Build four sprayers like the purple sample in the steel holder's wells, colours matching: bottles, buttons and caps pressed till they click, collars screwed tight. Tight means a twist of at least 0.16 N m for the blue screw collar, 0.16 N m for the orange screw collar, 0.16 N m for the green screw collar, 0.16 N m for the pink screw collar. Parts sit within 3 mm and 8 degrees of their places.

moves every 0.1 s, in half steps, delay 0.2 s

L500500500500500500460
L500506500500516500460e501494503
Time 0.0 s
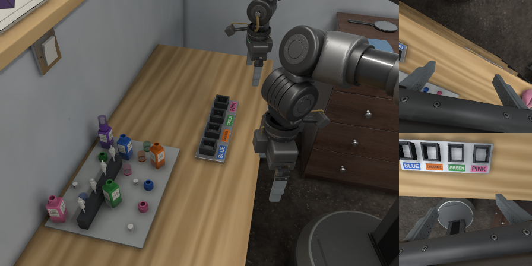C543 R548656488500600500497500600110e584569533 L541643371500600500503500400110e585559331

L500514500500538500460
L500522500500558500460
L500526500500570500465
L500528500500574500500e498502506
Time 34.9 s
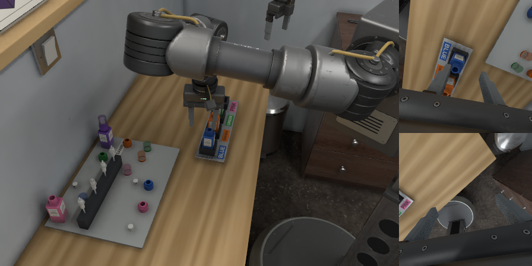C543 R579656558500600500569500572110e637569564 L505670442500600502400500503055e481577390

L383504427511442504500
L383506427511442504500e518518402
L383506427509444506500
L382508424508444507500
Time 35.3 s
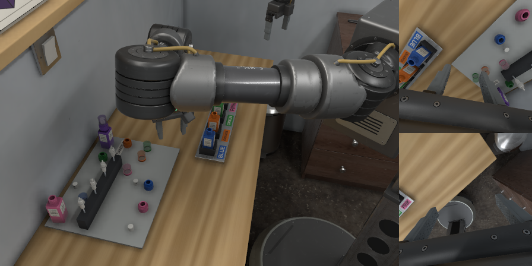C543 R579655558500600500569500573110e637569564 L479668425496599510409500460055e483581359

L380508423507442509500
L382508424509444510500
L380506423506444511500e512508470
L382506424504444510500e506502485
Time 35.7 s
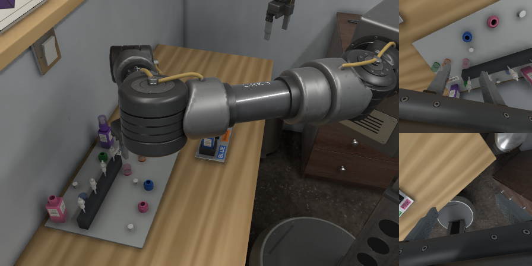C543 R579656558500600500569500572110e637569564 L459669412489599513428500431055e485583349

L381506426503444510500
L390508430501448507500
L403510437500452504500
L420512448501460503500
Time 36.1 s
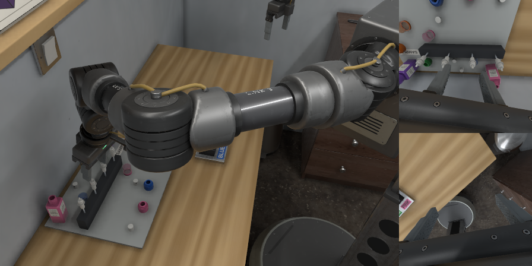C543 R579655558500600500569500573110e637569564 L432671394477597509464500407055e486585346

L434514460499468502500
L456516476499478502500
L475516488499486502500
L489512496499492502500
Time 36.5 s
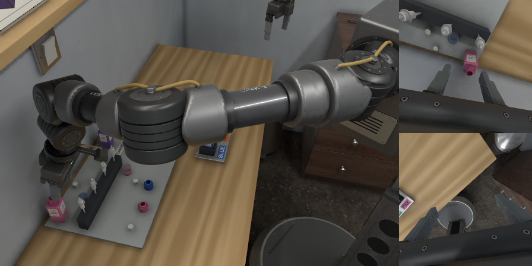C543 R579656558500600500569500573110e637569564 L417674384475597503490500401055e484588352

hold
L499500502
hold
hold
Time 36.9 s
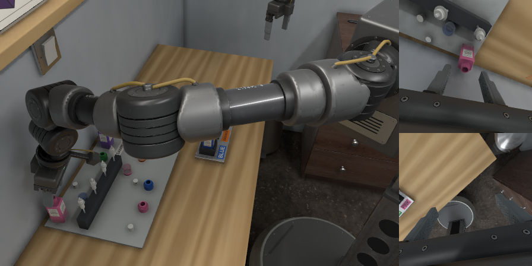C543 R579656558500600500569500573110e637569564 L414676383474597501495500400055e483589354

L500500500
L498502499
L492514499500498500500
L487530501
L488546502500498500500
L495552502
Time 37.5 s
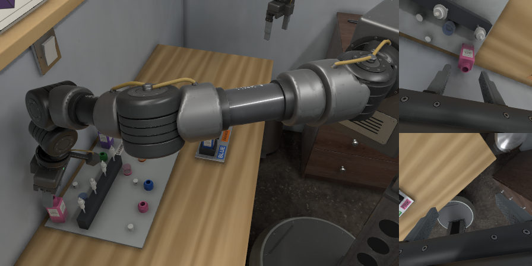C543 R579655558500600500569500573110e637569564 L413677383474597501496500400055e483591356

L498544499
L501532498
hold
L502506501
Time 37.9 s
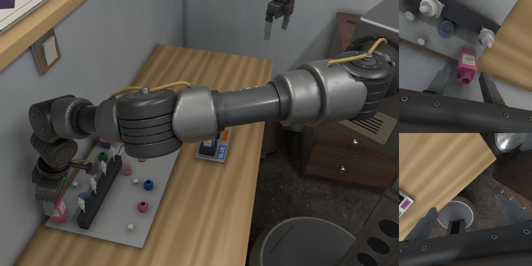C543 R579656558500600500569500573110e637569564 L412686383474597501496500400055e482595359

hold
hold
hold
L500498500500500500468
hold
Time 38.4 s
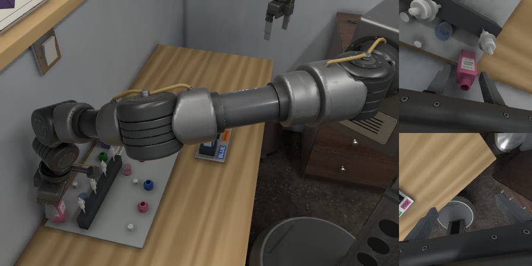C543 R579656558500600500569500573110e637569564 L412688383474597501496500400055e482596359

hold
hold
hold
hold
L500490500e500488500
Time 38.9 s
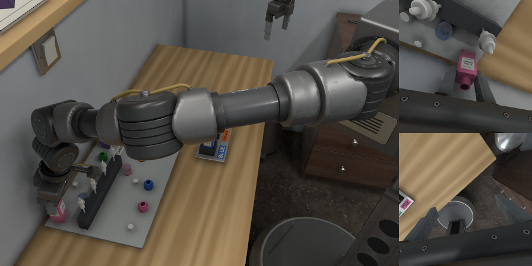C543 R579656558500600500569500573110e637569564 L412688383474597501496500400033e482596359

L500470500e500476496
L502438501500502500500
L504406501500506500500
L513392512500514500500
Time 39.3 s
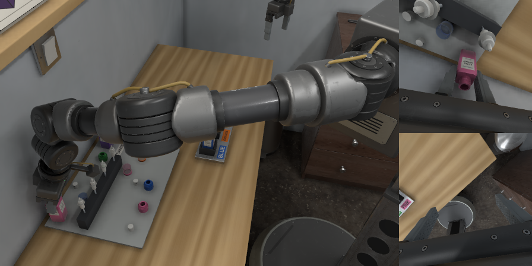C543 R579656558500600500569500573110e637569564 L412686383474597501496500400033e482594359

L526394528498524499500
L545412548498530499500
L566434572501534498500e512462477
L581458589501536498500
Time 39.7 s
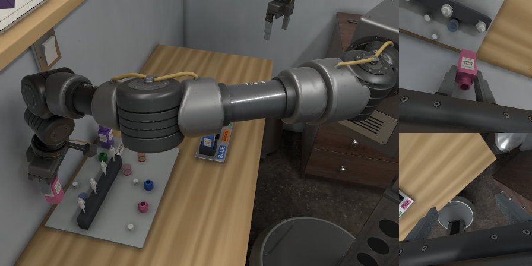C543 R579656558500600500569500573110e637569564 L414666385474596503487500401033e484584353

L590480597501538498500
L594496603500540500500
L596504604501540498500
L596508604501538498500e490490535
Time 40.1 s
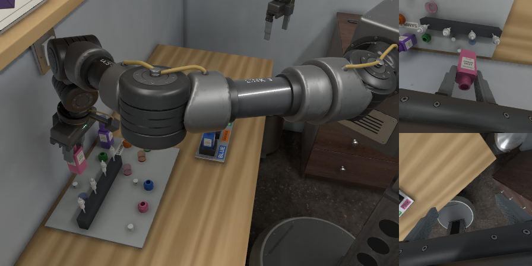C543 R579656558500600500569500573110e637569564 L429656401476596509463500407033e485579350

L597508606501538498500
L598508604500540500500
L598508604501540498500
L596508604501538498500e487490575
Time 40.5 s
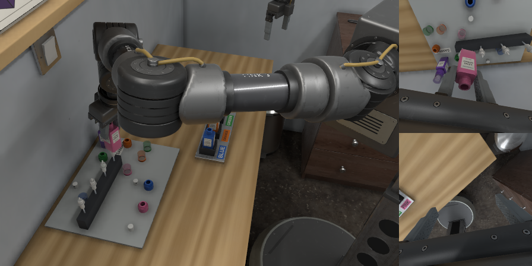C543 R579656558500600500569500573110e637569564 L448657422479597515440500420033e484577356

L596506604501538498500e489486580
L597506602500538500500e492490589
L597506602500538500500e495494593
L597506602501538498500e500496597
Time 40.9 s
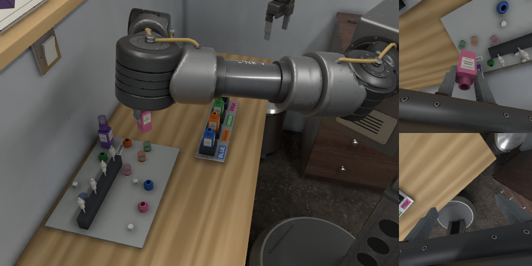C543 R579656558500600500569500573110e637569564 L467659443484597520421500439033e481576370

L595506601501540498500e506494602
L598506600500540500500
L598506600500538500500
L597506602501538498500
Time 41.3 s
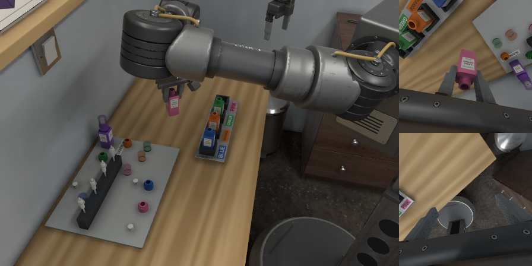C543 R579656558500600500569500572110e637569564 L487660463490597524407500462033e481575390

L597506602501538498500
L594508598500538500500e538502608
L591514595500536500500e545506607
L584524586502534501500e547514597
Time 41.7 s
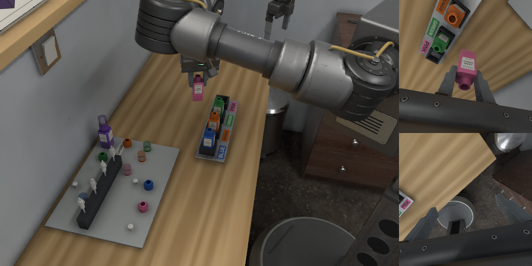C543 R579656558500600500569500573110e637569564 L509662486498597525400500492033e488575418

L570538572502530501500e541526579
L549546550502526501500
L529550529501520498500
L514540514501514498500
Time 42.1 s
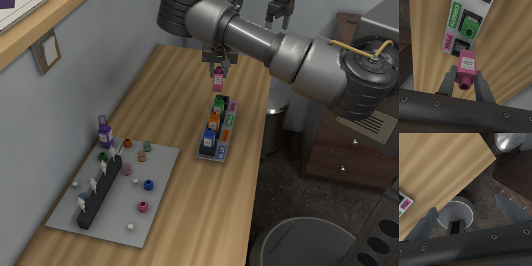C543 R579656558500600500569500573110e637569564 L523666501503597525401500512033e495578432

L505528504500508500500
L502514501
hold
hold
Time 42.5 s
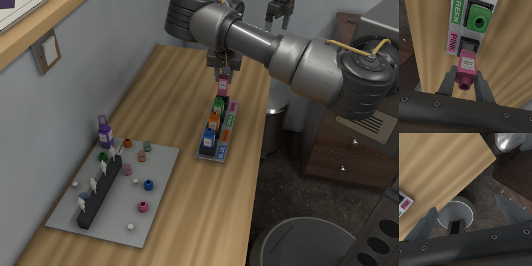C543 R579656558500600500569500573110e637569564 L527675505506597525403500523033e498585437

hold
L498518499502502501500
L498534499
L500542500
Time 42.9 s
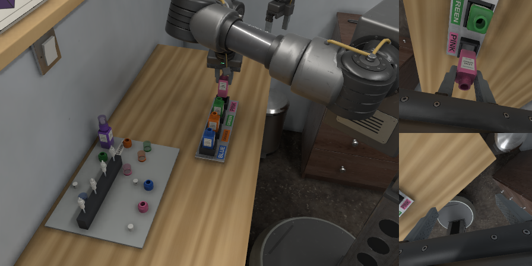C543 R579656558500600500569500573110e637569564 L527675505506597525403500523033e498585437

L500540500
L500536500
L500534500
L500530500e503518503
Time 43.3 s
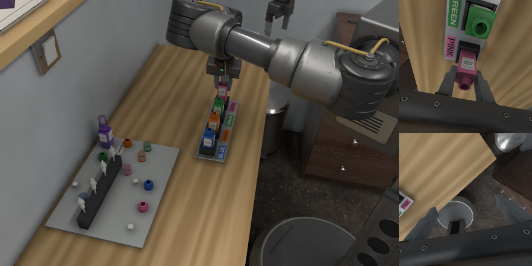C543 R579656558500600500569500573110e637569564 L527682505506597525403500524033e498590438

L500528500e503516503
L502526501e504514501
L501532503e505520504
L501534503e506520507
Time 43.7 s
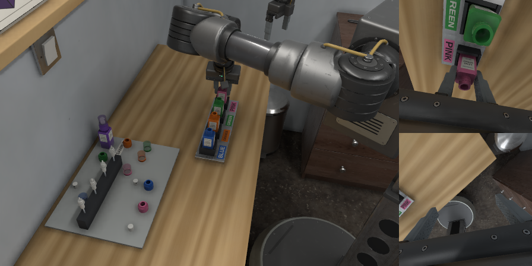C543 R579655557500600500569500573110e637569564 L527687505506596526403500524033e498593438

L502532501
L500516500
L501502498
L501498498
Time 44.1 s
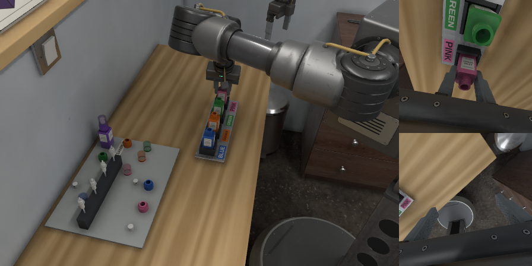C543 R580655557500600500569500573110e637569564 L527687505506596526403499524033e498593438

hold
hold
hold
hold
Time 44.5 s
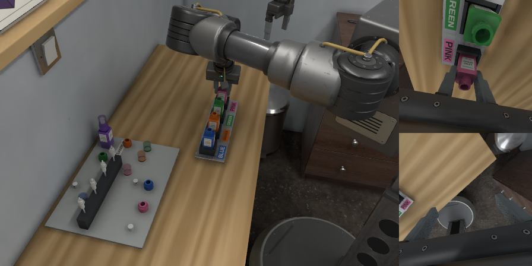C543 R579656558500600500569500572110e637569564 L527687505506596526403499524033e498593438

L501498498498500499514
hold
hold
L500498500
L500488500
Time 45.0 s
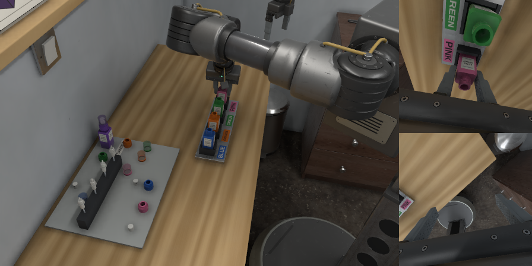C543 R579656558500600500569500572110e637569564 L527687505506596526403500524047e498593438

L500468500
L500446500
L501428498e497444492
L489430489
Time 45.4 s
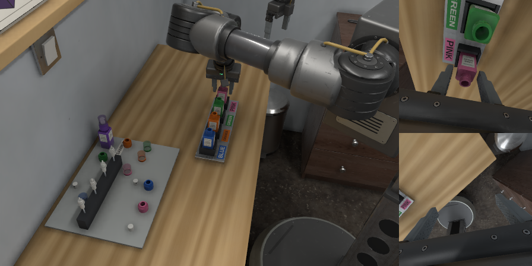C543 R579656558500600500569500573110e637569564 L527683505506597525403500524047e497589437

L469448470497500501500
L446470448496500500500
L421484427493500501500
L408494413488500502500
